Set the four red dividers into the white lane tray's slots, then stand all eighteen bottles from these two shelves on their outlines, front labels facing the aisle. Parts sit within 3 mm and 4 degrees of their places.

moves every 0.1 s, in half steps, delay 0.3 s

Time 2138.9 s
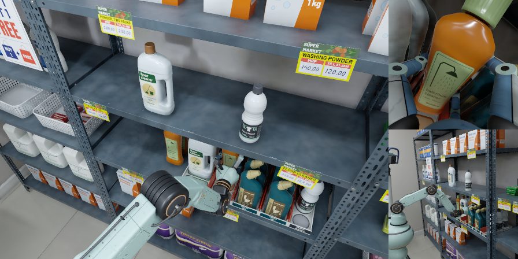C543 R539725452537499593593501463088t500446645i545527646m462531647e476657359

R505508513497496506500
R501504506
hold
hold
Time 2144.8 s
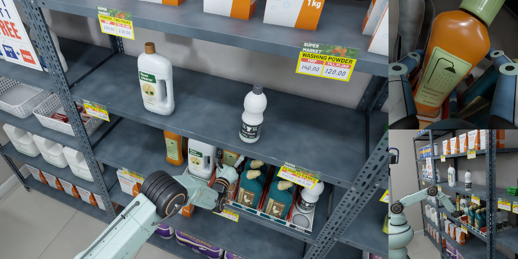C543 R541729456543501590590503457123t500433647i562536646m439535647e475661362

Rt500508499i492495500m509495500
Rt500515501i484491502m515492502
Rt500515500i484491501m515492501
Rt500520500i487492500m512493500
Rt500523499i486489499m513491499
Rt500527499i484486499m515487499
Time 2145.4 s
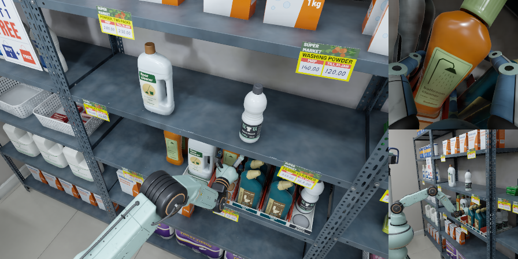C543 R541729456542501591590503458109t500439647i555532647m445531647e475661363

Rt500530497i484482498m517483498
Rt500532496i486480498m515480498
Rt500532495i487477497m513478497
Rt500533495i488475497
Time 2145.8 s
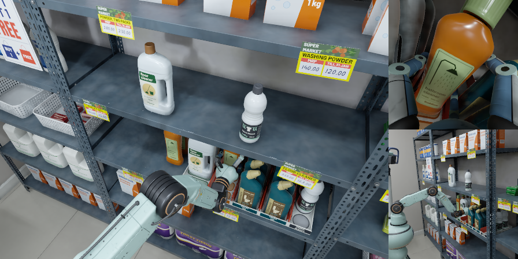C543 R541729456543501590590503457095t500444648i546530647m454531647e475661363

hold
hold
R500492500
R500486500
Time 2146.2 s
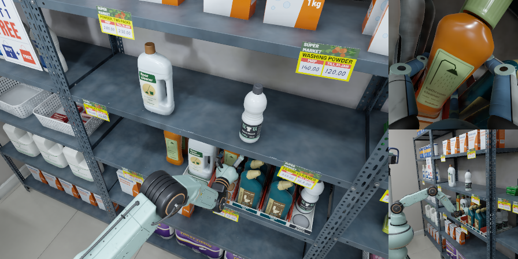C543 R541729456543501590590503457092t500445648i544529647m455529647e475661363

R500486500
hold
R500496500
hold
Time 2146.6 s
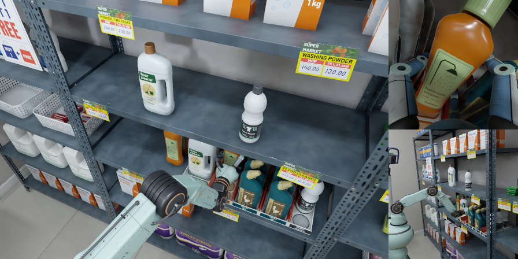C543 R541728456543501590590503457091t500445648i544528647m455529647e475661362

hold
hold
hold
hold
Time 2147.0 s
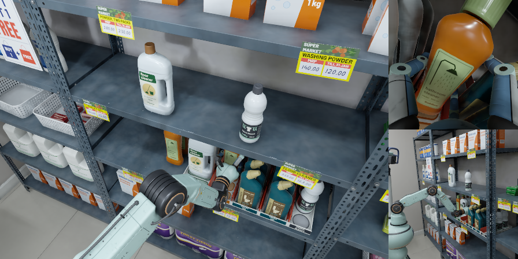C543 R541728456543501590590502457091t500445648i544528647m455529647e474660362

hold
R498498498
hold
hold
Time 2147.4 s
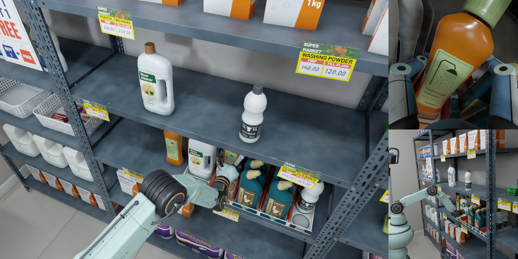C543 R541728456543501590590502457091t500445648i544528647m455529647e474660362

hold
R500498498500498500500
hold
R498498498502496500500
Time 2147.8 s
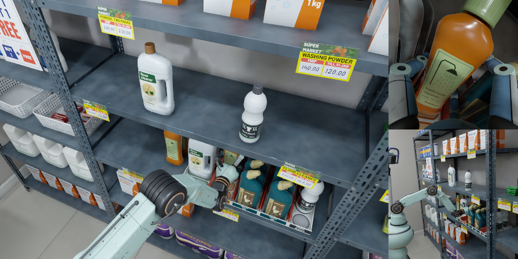C543 R541728456543501590590502457091t500445648i544528647m455529647e474660362

R498496498502494500500
R498496496500492500500
R498496496500490498500
R499498494502490498500
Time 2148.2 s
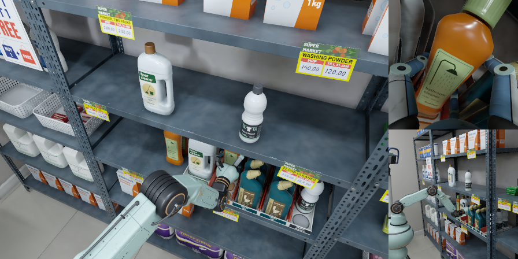C543 R541728456541500591591502459091t500445648i544528647m455529647e475660362

R499500494502492500500
hold
R498498498
hold
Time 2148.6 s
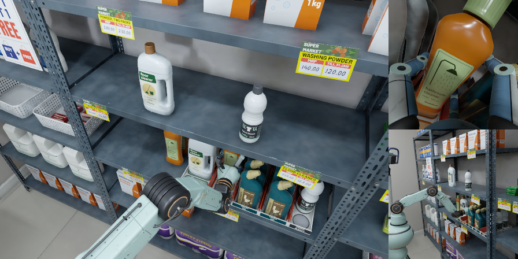C543 R541728455535499594594502465091t500445648i544528647m455529647e477661360

hold
hold
hold
hold
